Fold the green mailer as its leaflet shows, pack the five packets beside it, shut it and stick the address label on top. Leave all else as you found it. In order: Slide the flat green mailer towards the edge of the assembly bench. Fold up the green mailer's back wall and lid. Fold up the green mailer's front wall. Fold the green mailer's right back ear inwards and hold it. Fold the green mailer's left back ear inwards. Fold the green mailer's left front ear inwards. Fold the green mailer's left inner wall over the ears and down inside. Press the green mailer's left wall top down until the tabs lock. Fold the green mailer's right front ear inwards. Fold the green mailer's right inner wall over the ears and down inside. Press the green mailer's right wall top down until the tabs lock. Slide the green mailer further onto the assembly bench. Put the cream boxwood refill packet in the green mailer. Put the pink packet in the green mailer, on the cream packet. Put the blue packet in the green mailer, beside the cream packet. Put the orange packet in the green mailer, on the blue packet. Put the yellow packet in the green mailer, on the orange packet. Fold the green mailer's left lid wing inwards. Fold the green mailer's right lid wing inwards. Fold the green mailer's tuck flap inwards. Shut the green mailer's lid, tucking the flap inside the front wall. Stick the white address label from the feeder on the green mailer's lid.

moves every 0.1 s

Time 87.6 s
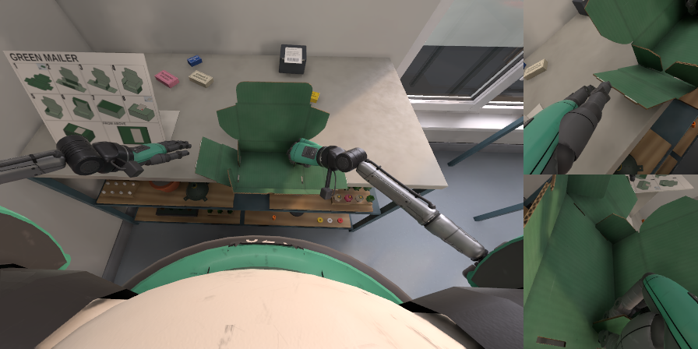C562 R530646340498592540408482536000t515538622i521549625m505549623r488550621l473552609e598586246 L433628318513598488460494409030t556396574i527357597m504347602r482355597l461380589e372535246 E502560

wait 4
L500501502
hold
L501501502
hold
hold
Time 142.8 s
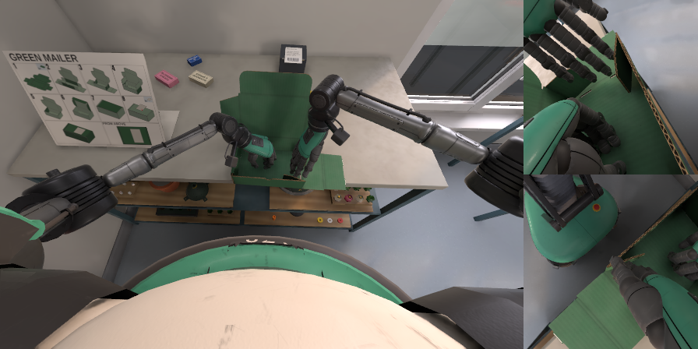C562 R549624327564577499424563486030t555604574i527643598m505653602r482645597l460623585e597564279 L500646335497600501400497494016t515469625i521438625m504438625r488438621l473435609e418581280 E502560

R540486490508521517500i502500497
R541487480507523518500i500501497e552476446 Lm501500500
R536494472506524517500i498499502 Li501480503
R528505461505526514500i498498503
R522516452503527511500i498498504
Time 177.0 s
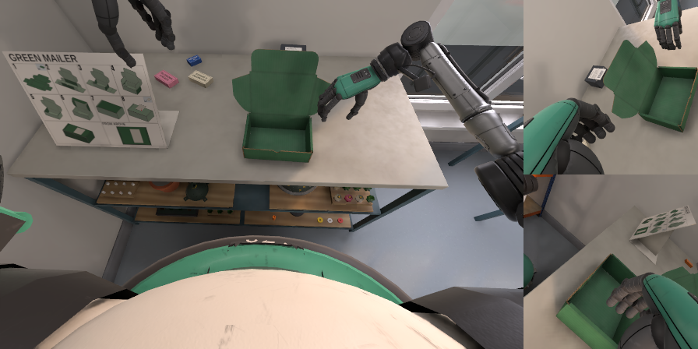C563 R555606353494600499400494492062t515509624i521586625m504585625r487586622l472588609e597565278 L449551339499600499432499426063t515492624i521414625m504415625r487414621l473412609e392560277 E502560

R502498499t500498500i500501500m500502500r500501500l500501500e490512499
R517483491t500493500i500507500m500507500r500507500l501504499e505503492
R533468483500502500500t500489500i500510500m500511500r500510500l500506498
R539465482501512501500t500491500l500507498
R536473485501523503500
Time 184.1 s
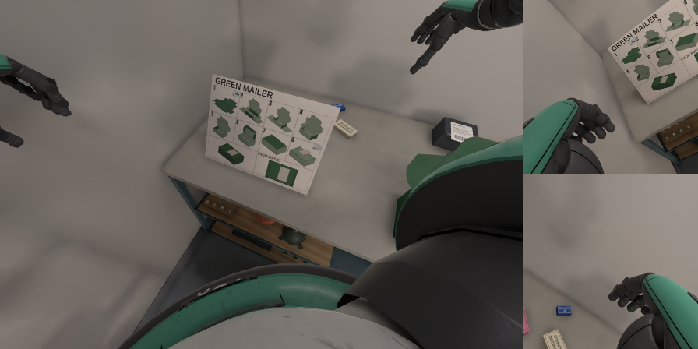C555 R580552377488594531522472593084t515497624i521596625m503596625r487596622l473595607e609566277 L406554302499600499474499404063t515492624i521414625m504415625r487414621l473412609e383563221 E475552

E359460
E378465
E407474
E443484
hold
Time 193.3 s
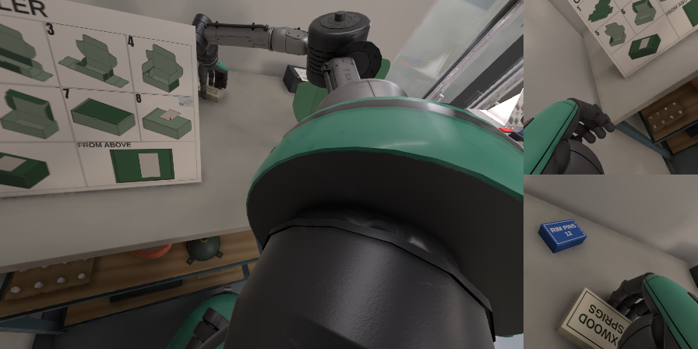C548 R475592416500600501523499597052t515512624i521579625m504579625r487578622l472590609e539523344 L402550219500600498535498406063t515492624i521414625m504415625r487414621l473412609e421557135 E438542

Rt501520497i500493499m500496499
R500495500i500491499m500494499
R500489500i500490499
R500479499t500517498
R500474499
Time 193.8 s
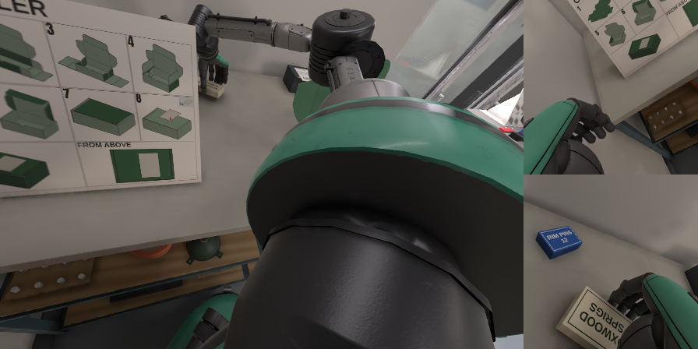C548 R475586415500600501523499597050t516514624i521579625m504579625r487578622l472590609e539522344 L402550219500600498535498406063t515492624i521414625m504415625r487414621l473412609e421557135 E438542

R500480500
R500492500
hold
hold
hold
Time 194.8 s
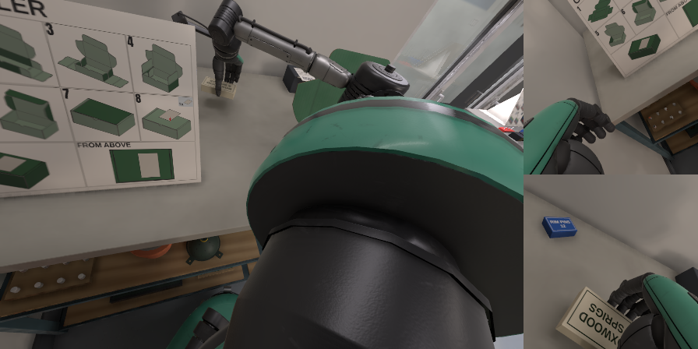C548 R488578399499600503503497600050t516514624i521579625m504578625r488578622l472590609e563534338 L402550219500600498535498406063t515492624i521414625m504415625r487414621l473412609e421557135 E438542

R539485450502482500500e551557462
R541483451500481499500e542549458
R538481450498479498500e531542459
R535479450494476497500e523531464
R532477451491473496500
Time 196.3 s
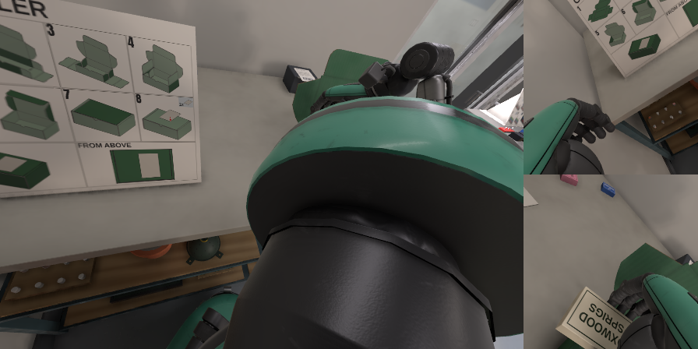C548 R559565350503600496453505588050t516514624i521579625m504578625r488578622l472590609e596569275 L402550219500600498535498406063t515492624i521414625m504415625r487414621l473412609e421557135 E438542

R550520511505527503500
R539527509504521502500e485521474
R524536505502512500500e482523479
R511541502e483519479
R504539501
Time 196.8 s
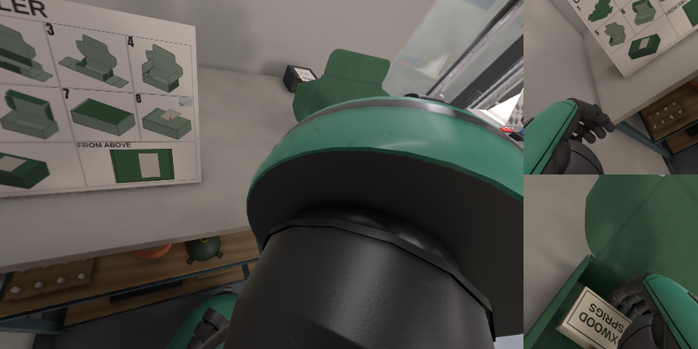C548 R573582353500600500476500597050t516514624i521579625m504578625r488578622l472590609e588578261 L402550219500600498535498406063t515492624i521414625m504415625r487414621l473412609e421557135 E438542

R502532500t498518497m501495499r500497499
R501524500
R500515500t499513499i500493500m501497500r500498500
R500507500t500504500i500498500m500499500r500499500
Rt501499500i500501500m499500500r500500501
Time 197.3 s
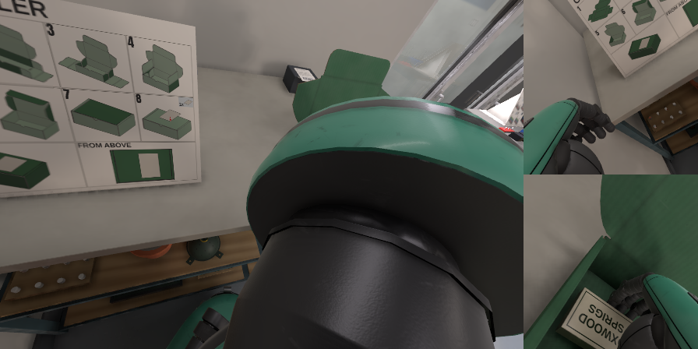C548 R573591353500600500476500597051t515513625i521579625m504579625r488579622l472590609e584582256 L402550219500600498535498406063t515492624i521414625m504415625r487414621l473412609e421557135 E438542

Rt501499500i500502500m499501500r500501500l500501499
Rt501499500i500502500m500502500r500502500l500502499
Rt500498500i500502500m500503500r500503500l500503499
Rt500495500i500505500m500506500r500507500l499507497
hold
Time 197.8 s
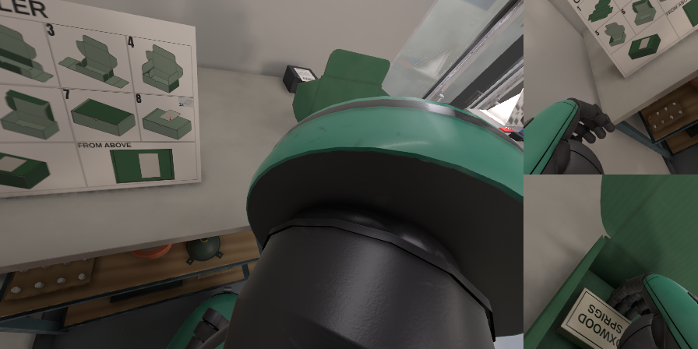C548 R573591353500600500476500597060t515509625i522584625m504584625r488584622l472592608e584582256 L402550219500600498535498406063t515492624i521414625m504415625r487414621l473412609e421557135 E438542

Rt500497500l500503499
Rl500501500
R500498500l500499500
R500490500l500498501
R500483500l500497501
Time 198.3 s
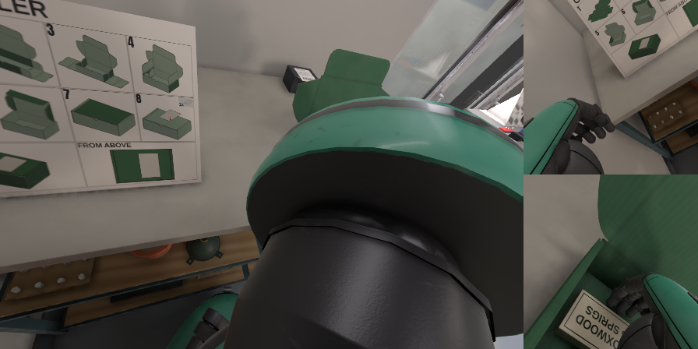C548 R573589353500600500476500597064t515507624i522586625m504586625r488586622l472592608e585581257 L402550219500600498535498406063t515492624i521414625m504415625r487414621l473412609e421557135 E438542

R500486500l500497501
hold
hold
hold
R500484500
R498467500i499501500
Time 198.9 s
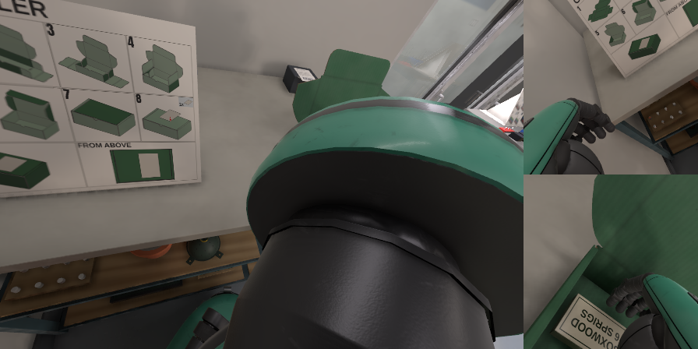C548 R573584353500600500476500597064t515507624i522586625m504586625r488586622l472589609e587580259 L402550219500600498535498406063t515492624i521414625m504415625r487414621l473412609e421557135 E438542

R490455498499496500500
R479454495498490499500
R463464492496481498500e517478530
R450478489495474497500e517472526
R443486488494470497500e513473531
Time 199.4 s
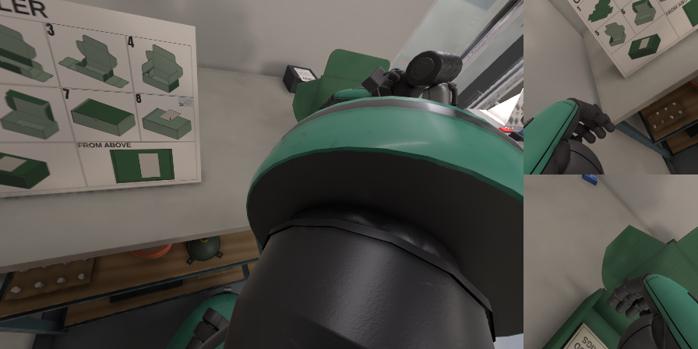C548 R559565350504600496453505588065t515507624i521586625m504586625r488586622l472589609e596568273 L402550219500600498535498406063t515492624i521414625m504415625r487414621l473412609e421557135 E438542

R440489489494471497500e507477540
R439491498495480498500
R439494508497491499500
R441498520499502501500
R444502529501511502500t500497500i500503500m500503500r500503500l500502499 L500500500
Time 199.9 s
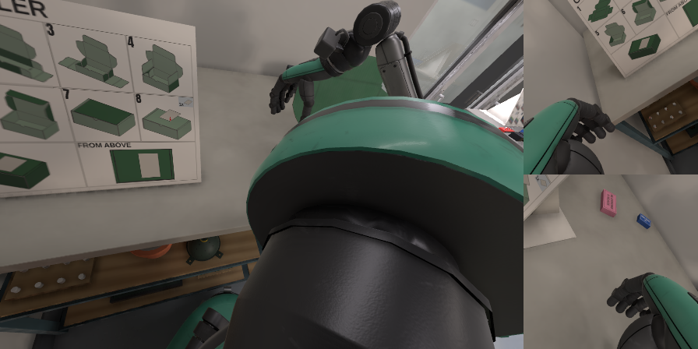C548 R528560351510599491432513572065t515507624i521586625m504586625r488586622l472589609e596556297 L402550219500600498535498406063t515492624i521414625m504415625r487414621l473412609e421557135 E438542

R449508538504517503500t500492500i500509500m500509500r500509500l500507498
R455514544507520504500t500489500i500512500m500512500r500512500l500510496
R461519549509522505500t500491500
R465521550510522506500
R463521549509520505500e473489533
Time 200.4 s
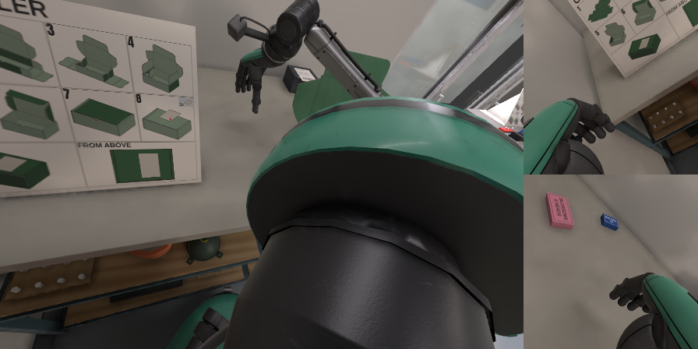C548 R507566372503600497456504590088t515496625i521599625m504598625r488598622l472598605e587547318 L402550219500600498535498406063t515492624i521414625m504415625r487414621l473412609e421557135 E438542

R458519546506518503500
R451516543503516502500
R447513539501513501500
R445511536500512500500
R444510532499511501500
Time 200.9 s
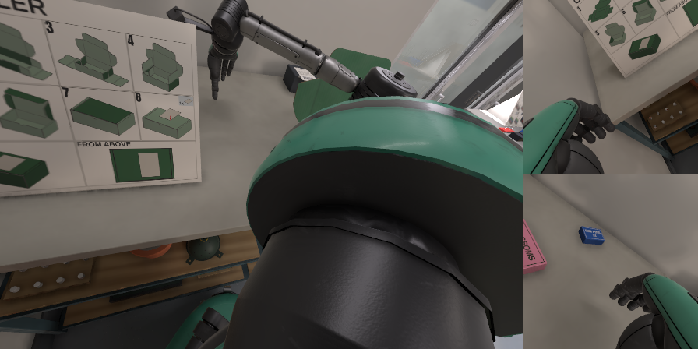C548 R480575395500600501485499599089t515495625i521599625m504598625r488599622l472599605e563533338 L402550219500600498535498406063t515492624i521414625m504415625r487414621l473412609e421557135 E438542

R442508524499511507500
R440505515500510514500
R439504507501510519500e458484506
R440503502502509520500e460485503
R451501500502507517500
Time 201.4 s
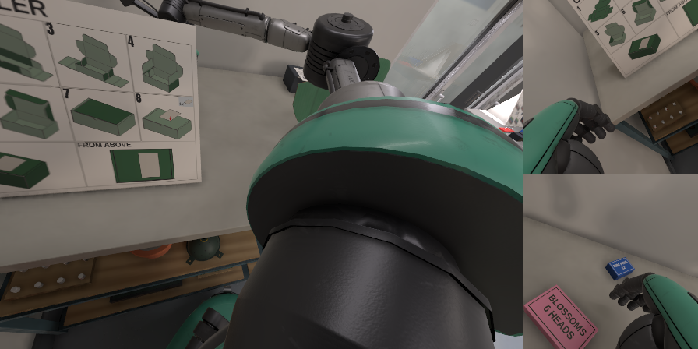C548 R447578402477597501503500600089t515495625i521599625m504598625r488599622l472599605e537522344 L402550219500600498535498406063t515492624i521414625m504415625r487414621l473412609e421557135 E438542

R464501500501505513500
R481500501500503508500
R494500501
hold
hold
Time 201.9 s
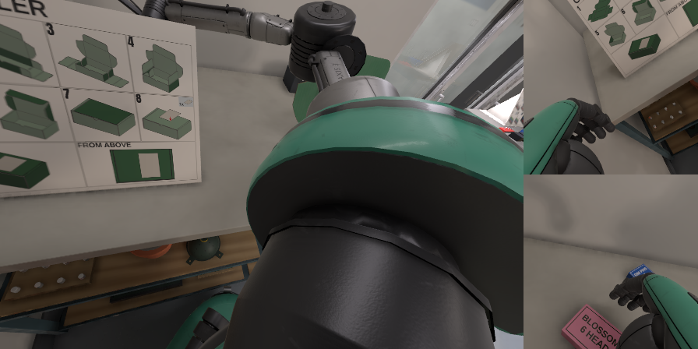C548 R437579402466594502507500600089t515495625i521599625m504598625r488599622l472599605e530522344 L402550219500600498535498406063t515492624i521414625m504415625r487414621l473412609e421557135 E438542

R498510501501506500500t500502500i500498500m500499500r500499500l500501499
R496520503501511500500t500504501r500498500l500498501e479497499
R496524502500509500500t500501500m500498500r500499500l500502499e480496498
R499520501t500502500i500499500r500497500l500498501e488495498
R501517500t500507501i500496501m500498500l500497502
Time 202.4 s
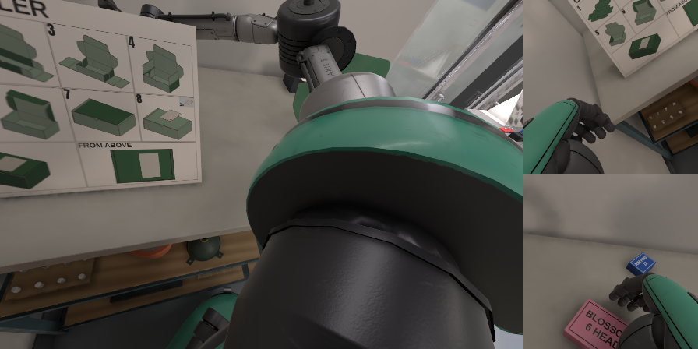C548 R436588403466594506518500598084t515498625i521597625m504597625r488597622l472599605e524521343 L402550219500600498535498406063t515492624i521414625m504415625r487414621l473412609e422557135 E438542

R501512500t500502500i500498500m500498500l500500501
R501507500t500504500i500497500l500498501
Rt500497499i500501500l500501500
Rt500501500i500499500m500498500l500498501
Rt500507500i500496500m500496500r500494500l500495502
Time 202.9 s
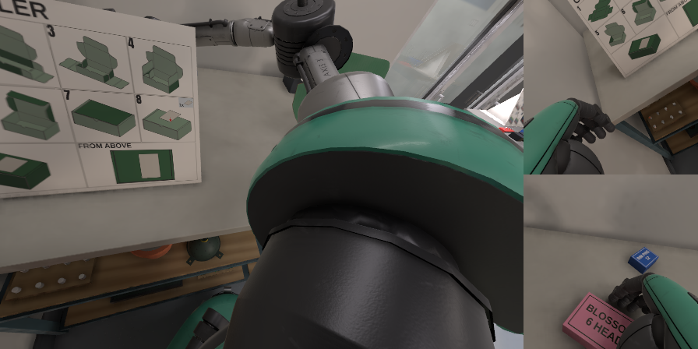C548 R436591404466594506518500598078t515501625i521594626m504594625r488595622l472596606e523521344 L402551219500600498535498406063t515492624i521414625m504415625r487414621l473412609e421557135 E438542

Rt500514501i500492501m500495500
Rt500515500i500492500m500495500r500494500l500495502
Rt500513499i500492500m500494500r500494500l500496501
Rt500510498i500493499m500494499r500494500l500495501
Rt500511498i500490499m500491499r500490500l500492500
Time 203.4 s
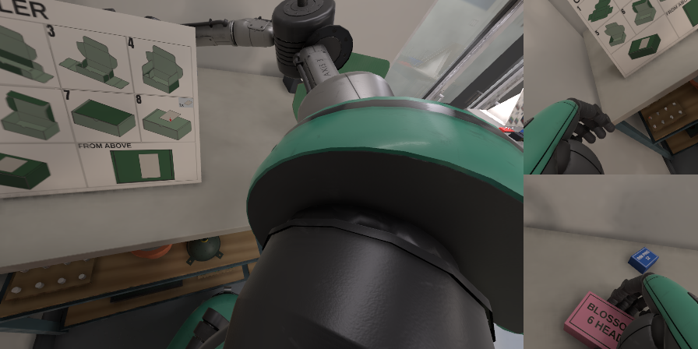C548 R436591404466594506518500598053t515517625i521585626m504585625r488586622l473587610e523521343 L402551219500600498535498406063t515492624i521414625m504415625r487414621l473412609e421557135 E438542

Rt501512498i500488499m500491500r499490500l500491500
Rt501513498i500486499m500492500l500493500
Rt502514498i500486499m500493500l500495500
Rt502516497r500498500
Ri500488499
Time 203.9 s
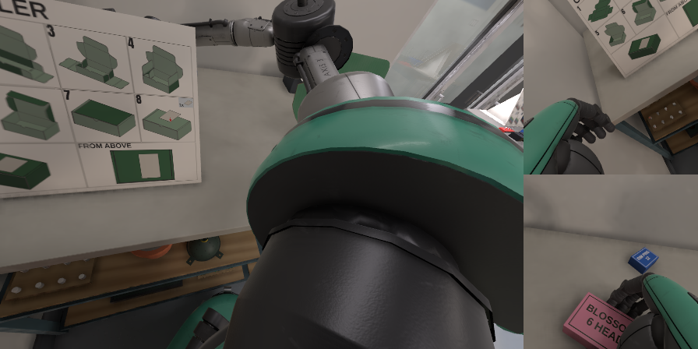C548 R436591404466594506518500598050t515516625i521582626m504580625r487579622l473577609e523521343 L402551219500600498535498406063t515492624i521414625m504415625r487414621l473412609e421557135 E438542

hold
hold
R500495500
R500490500
R500483500r500501500
R500480500
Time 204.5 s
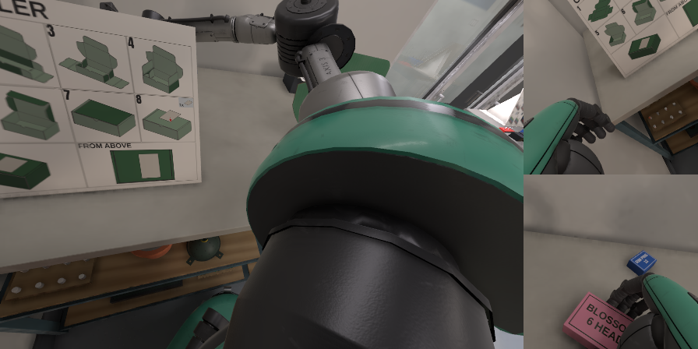C548 R436588403466594506518500598050t516516624i521582626m504580625r487579622l473577609e524520343 L402551219500600498535498406063t515492624i521414625m504415625r487414621l473412609e421557135 E438542

R500485500
R500494500i499489499r500498500
hold
hold
R516496500500497499500
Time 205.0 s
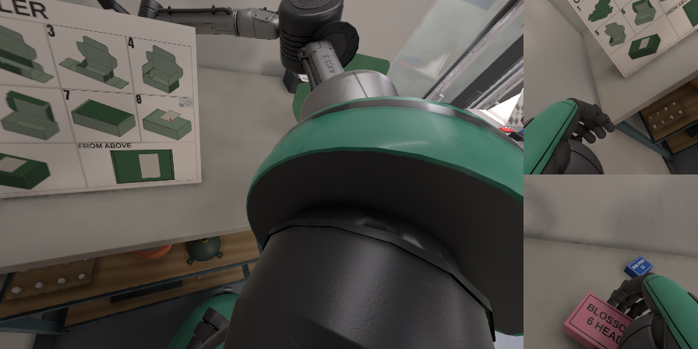C548 R436584403466594506518500598050t516516624i520582626m504580625r487579622l473577609e524519343 L402551219500600498535498406063t515492624i521414625m504415625r487414621l473412609e421557135 E438542

R533493500500494497500
R550490500500492496500
R559489499499490496500
R563489496499489496500
R562489490500488495500
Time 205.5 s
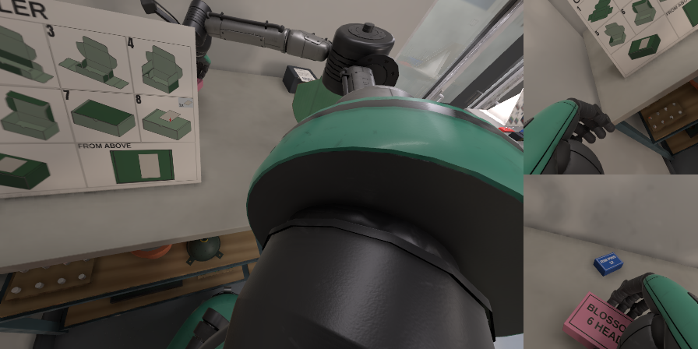C548 R461579403472596502503499600050t516516624i520582626m504580625r487578622l473577609e552526342 L402551219500600498535498406063t515492624i521414625m504415625r487414621l473412609e421557135 E438542

R559490481501489494500t500516498r500498500
R557491473502491494500e551554471
R555491467502492494500
R555491464502491493500
R550487461501489493500
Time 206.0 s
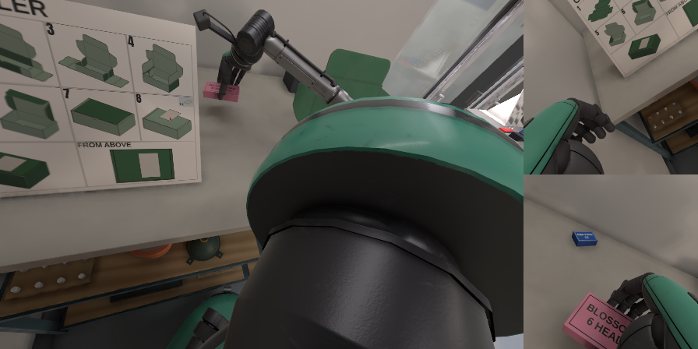C548 R491574388481598502486496599050t515516625i520582626m504580625r487578622l473577609e578552326 L402550219500600498535498406063t515492624i521414625m504415625r487414621l473412609e421557135 E438542

R547485459500486493500e526527462
R540481455496480493500e519518469
R535477452492474492500e512512478
R533477452491471492500e506509485
R535478454491471492500e507507486
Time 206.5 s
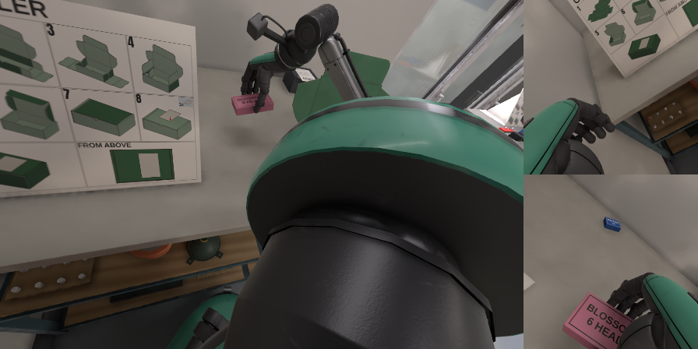C548 R511564364494599491451505587050t515516625i520582626m504580625r487578622l473577609e587563310 L402550219500600498535498406063t515492624i521414625m504415625r487414621l473412609e421557135 E438542

R543485459492476496500e513505476
R552491465494482500500e524499458
R560498473495489502500e528494446
R563501483496495504500e524493443
R565505496497507508500e513503446
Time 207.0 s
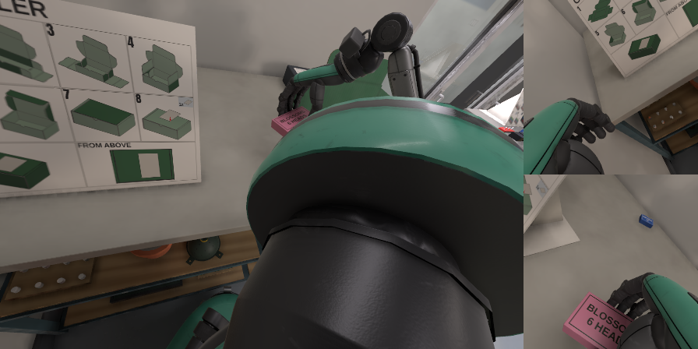C548 R538561348498598482429511569050t515516625i520582626m504580625r487578622l473577609e596563288 L402550219500600498535498406063t515492624i521414625m504415625r487414621l473412609e421557135 E438542

R566509506498519511500e502513453
R566512512499525513500e495517463
R563515513499524513500e493516471
R548525510499518509500
R530534506499511505500
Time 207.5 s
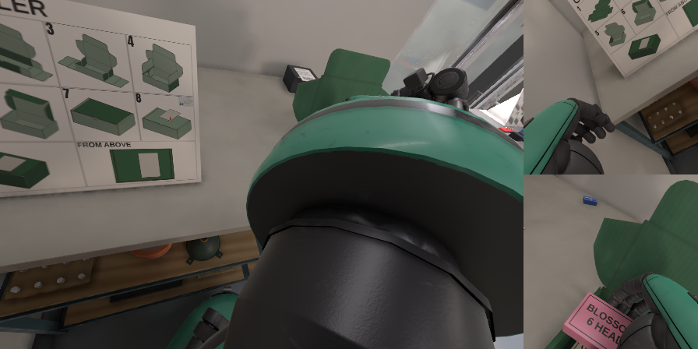C548 R569569352471595486457500590050t515516625i520582626m504580625r487578622l473577609e594571269 L402550219500600498535498406063t515492624i521414625m504415625r487414621l473412609e421557135 E438542

R513537504500505502500
R504533502m501495498
R500524500
R500515500t500512498i500492499m500496499e492510499
Rt500504500i500497500m500499500r500499500e494508501
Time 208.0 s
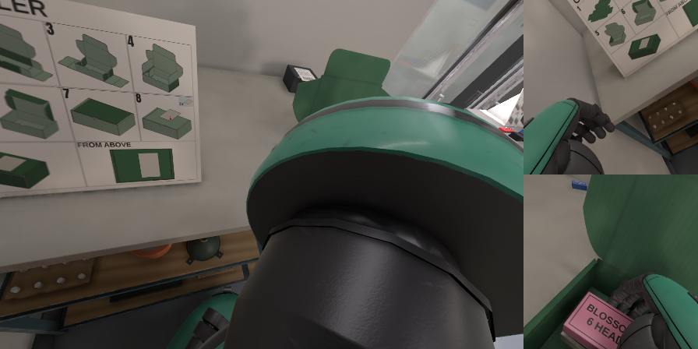C548 R572584353468594487461499592050t515516625i520582626m504580625r487578622l473577609e590577265 L402550219500600498535498406063t515492624i521414625m504415625r487414621l473412609e421557135 E438542

R500502500t500499500i500501500m500501501r500501500l500501500
Rt500499500i500502500m500502500r500502500l500502500
Rt500499500i500502500m500502500r500503500l500503500
Rt500498500i500502500m500503500r500503500l500503500
R500499500t500493500i500505500m500505500r500507500l500507500
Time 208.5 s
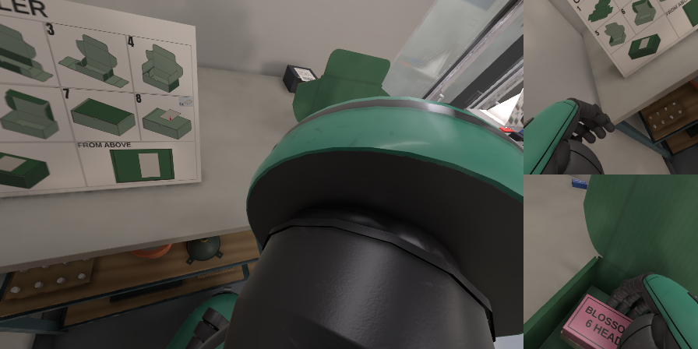C548 R572585353468594487461500592056t515513625i521584626m504583625r487581622l472579609e589578265 L402550219500600498535498406063t515492624i521414625m504415625r487414621l473412609e421557135 E438542

Rt500490500i500508500m500507500r500510500l500511499
Rt500492500i500505500r500508500
Ri500501500l500505499
R500498500l500502500
R500490500
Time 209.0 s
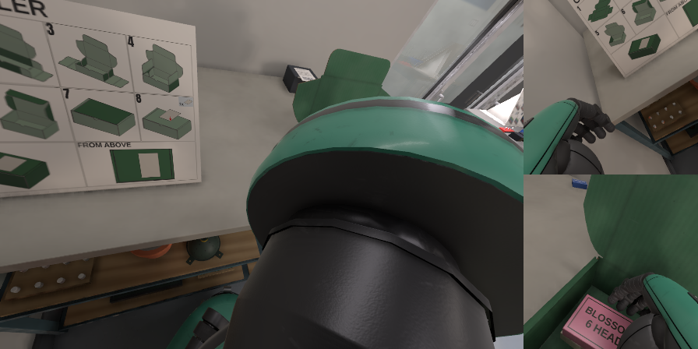C548 R572584353468594487461500592071t515504625i521590626m504589625r487590622l472591608e589578265 L402550219500600498535498406063t515492624i521414625m504415625r487414621l473412609e421557135 E438542

R500483500
R500486500t500501500
hold
hold
hold
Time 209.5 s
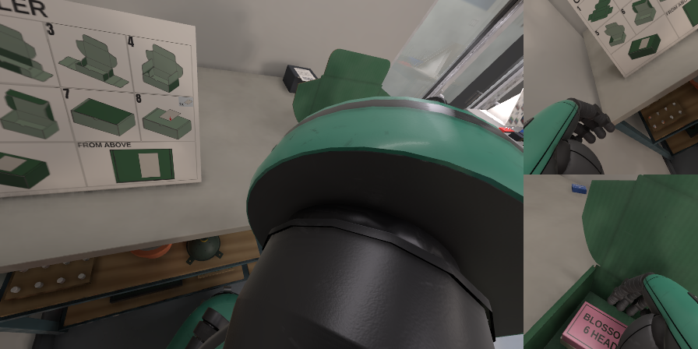C548 R572579353468594487461500592071t515504625i521590626m504589625r487590622l472591609e591576266 L402550219500600498535498406063t515492624i521414625m504415625r487414621l473412609e421557135 E438542

R500483500
R495467499500499499500i500499500m500497500r500498500l500497501
R477464494502492493500t500503500i500497500r500496500
R458470490503484487500i500497500m500497500
R444477487504478483500i500497500
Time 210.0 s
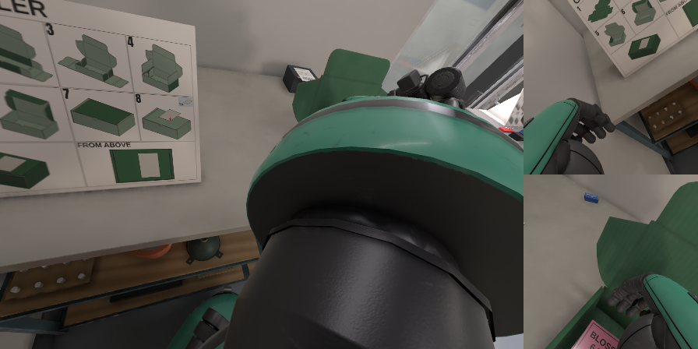C548 R564567351479597486451502587066t515506625i521587626m504587625r487587622l472588609e595571272 L402550219500600498535498406063t515492624i521414625m504415625r487414621l473412609e421557135 E438542

R437484487504476482500i500499500m500499500
R435489491504478483500t500507500i500497500m500497500
R436491498504484486500t500499500i500501500m500499500
R437495511503496493500t500506500i500497500m500498500
R439499524502509499500t500498500i501501500m500501500l500501500
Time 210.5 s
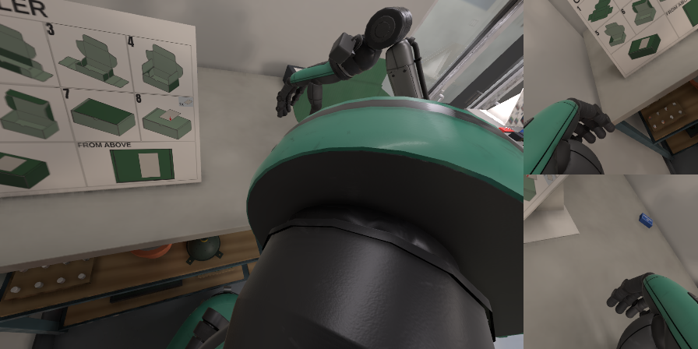C548 R532561350510599491429513569061t515509625i520586626m504585625r487586622l472588610e597558294 L402550219500600498535498406063t515492624i521414625m504415625r487414621l473412609e421557135 E438542

R445505535503515502500
R451510543505517504500e486477540
R459516549508518506500m500501500l501500500e482488533
R465520552509518506500e482495528
R467520554510515506500
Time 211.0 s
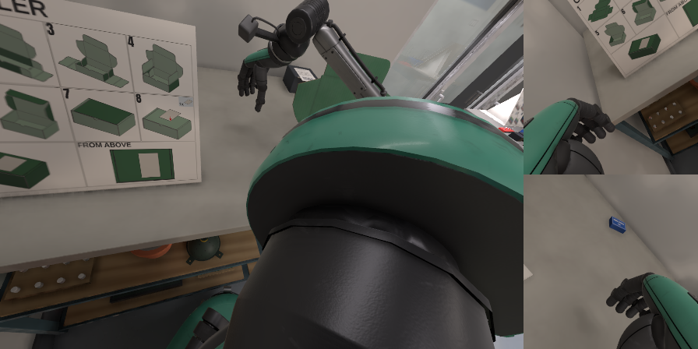C548 R509565369504600496449505586063t515508625i521586626m504586625r487586622l473588609e589549315 L402550219500600498535498406063t515492624i521414625m504415625r487414621l473412609e421557135 E438542

R466518555509511506500
R463514554507503505500
R460510554506494504500
R458507553505490503500
R458506553505489502500
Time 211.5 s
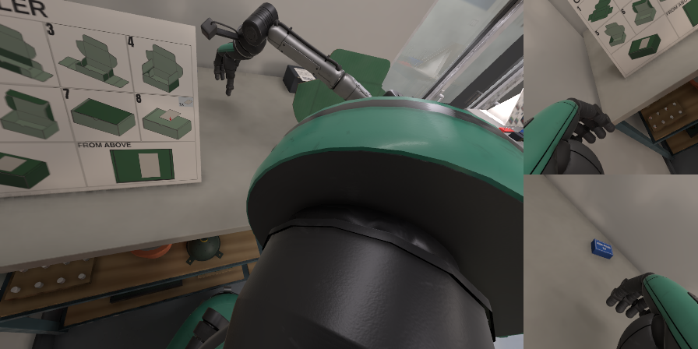C548 R487573400496600507452492587063t515508625i521586626m504586625r487586622l473589609e573540332 L402550219500600498535498406063t515492624i521414625m504415625r487414621l473412609e421557135 E438542

R459505553506488501500
R459505552508488499500
R460504550514488493500
R461503548520487486500
R462503547523487482500
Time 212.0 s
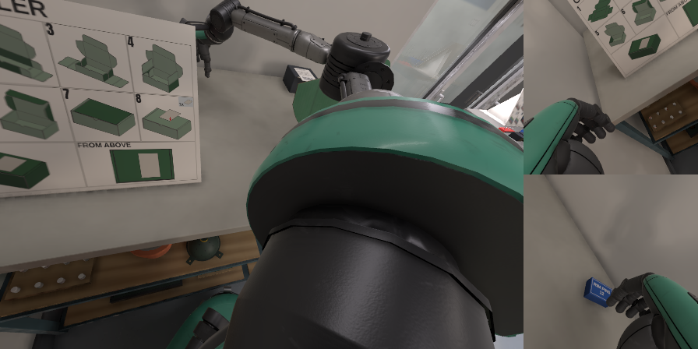C548 R465576426503597524432485572063t515508625i521586626m504586625r487586622l473589609e545526343 L402550219500600498535498406063t515492624i521414625m504415625r487414621l473412609e421557135 E438542

R464503546523487482500e427490504
R470502539520489485500e436497497
R479499529516492489500
R490498517510496494500
hold
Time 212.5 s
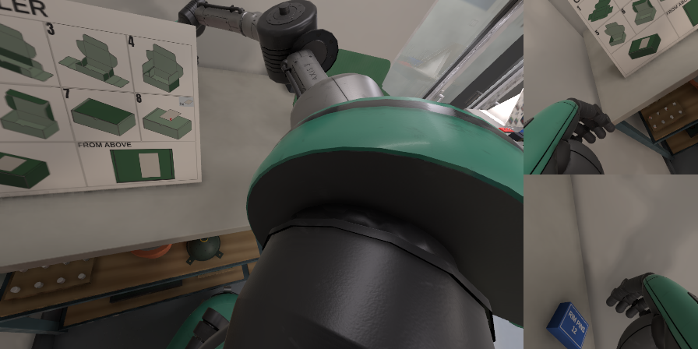C548 R452577443519583552417485554063t515508625i521586626m504586625r487586622l473589609e518525343 L402550219500600498535498406063t515492624i521414625m504415625r487414621l473412609e421557135 E438542

hold
hold
hold
R500499501
R500507502500501500500
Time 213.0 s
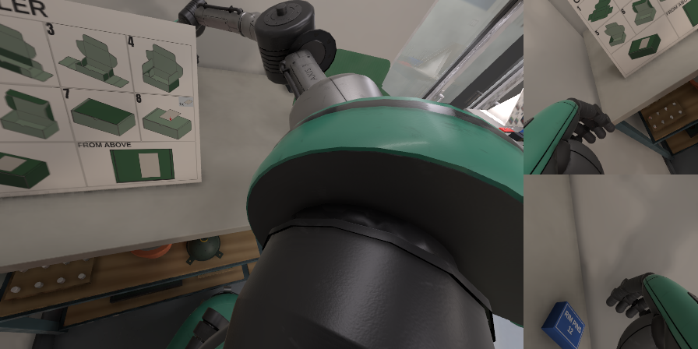C548 R452576444519583553418484554063t515508625i521586626m504586625r487586622l473589609e517525343 L402550219500600498535498406063t515492624i521414625m504415625r487414621l473412609e421557135 E438542

R499521505
R499529505500502500500m500499500r500499500l499499500
R499528503500501500500t500506500i499497500m500498500
R500521501t500498500i500501500m501500500r500498500l500498500
R501515500t500504500i500498500m500499500
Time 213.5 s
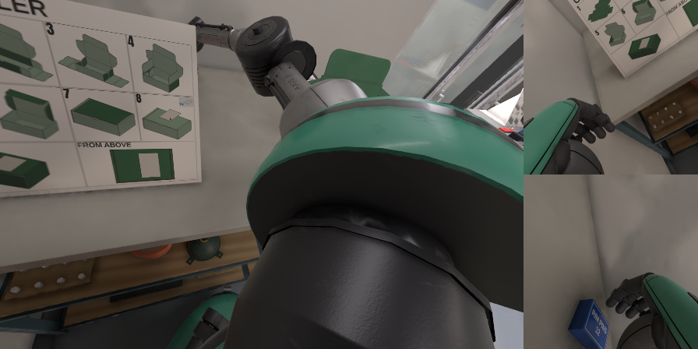C548 R452589445520583552418485556059t515511625i521585626m504585625r487585622l472587609e511532342 L402550219500600498535498406063t515492624i521414625m504415625r487414621l473412609e421557135 E438542

R501507500t500499500m500499500
R500503500t500505500i500497500m500498500
Rt500511499i500494500m500497500
Rt501517498i500492499m500495499
Rt501513498i500492499m500494499r500492500l500492500
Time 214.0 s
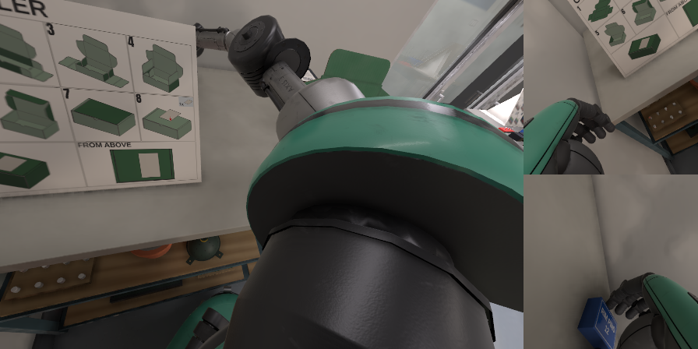C548 R452591446520583553418484556046t515520624i521579625m504582625r487584622l473586610e509532341 L402550219500600498535498406063t515492624i521414625m504415625r487414621l473412609e421557135 E438542

Rt501513497i500491499m500492499r500489500l500489500
Rt500510498i499491499m500492500r500489500l500490499
Rt500510498i499490499m500493500r500493499l500494499
R500497500t501511498r500496500l500496500
R500492500t501513497i500490499m500494499r500497500l500497500
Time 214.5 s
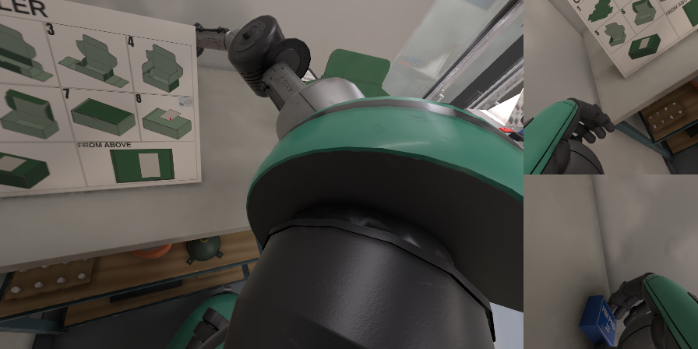C548 R452591446520583553418484556036t515525624i521575625m504575625r487571622l473573609e509532341 L402550219500600498535498406063t515492624i521414625m504415625r487414621l473412609e421557135 E438542

R500485500t501514497r500497500l500497500
R500478499
R501480499t501515497i499489498r500498500l500498500
R501489500
hold
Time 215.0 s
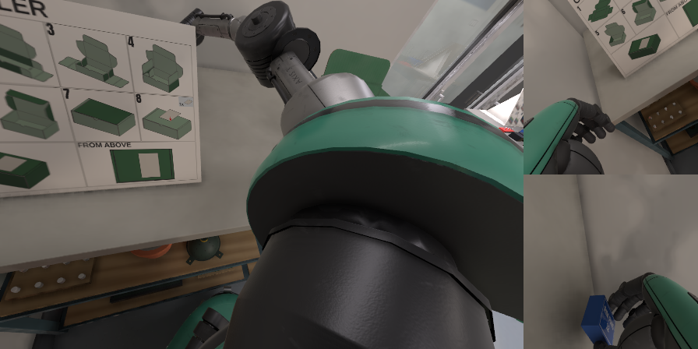C548 R452583446520583553418484556034t516525624i521575626m504573625r487568622l473570609e511527342 L402550219500600498535498406063t515492624i521414625m504415625r487414621l473412609e421557135 E438542

hold
hold
R507497491500503501500e510478500
R515496481500505502500e520460500
R527496472499508503500
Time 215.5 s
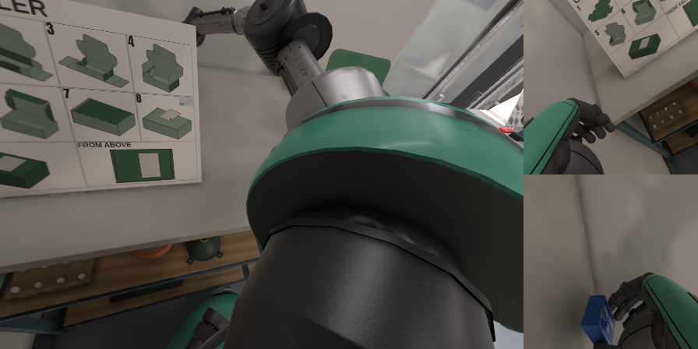C548 R453582443521583552420484558034t516525624i521575626m504573625r487568622l473569609e515519341 L402550219500600498535498406063t515492624i521414625m504415625r487414621l473412609e421557135 E438542

R532497467498510504500
R534497465498511504500
R532496464498510504500
R529496466498509503500
R525496471499508503500
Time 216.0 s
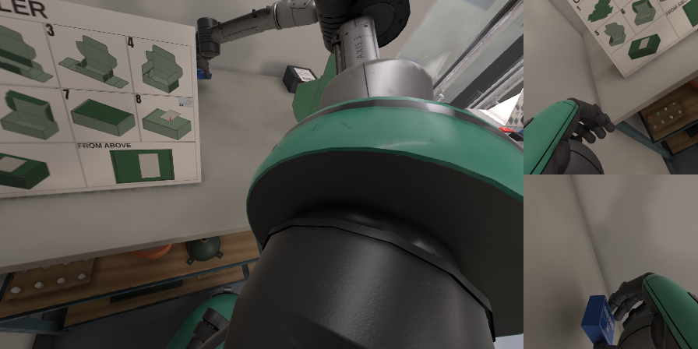C548 R470581425523586547433479571034t516525624i521575626m504573625r487568622l473569609e538507340 L402550219500600498535498406063t515492624i521414625m504415625r487414621l473412609e421557135 E438542

R515498482499505501500
R505499493
R500500499499501499500
R500499500
hold
